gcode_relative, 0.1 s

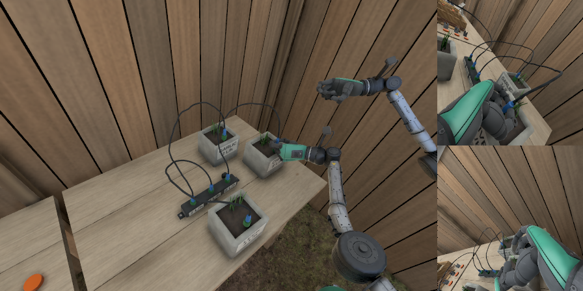R 699 -218 369, 9 94 -34, 100 -9 1, 24, tips 16 19 106, 16 74 108, 6 44 75, -10 40 66, -21 39 59. L 760 -88 171, 90 -28 -34, -29 -96 0, 0, tips 18 -35 105, 19 -57 107, 6 -44 63, -10 -42 56, -22 -41 51. Base. Camera 447 497 722, 54 -47 -70, -61 -79 5

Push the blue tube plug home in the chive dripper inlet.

T1 G91 G1 X0.1 Y-0.2 Z-0.3 A0.0 B0.0 C0.0 S24.5
T2 G91 G1 X-1.0 Y0.7 Z-1.0 A1.0 B1.8 C0.0 S0.0
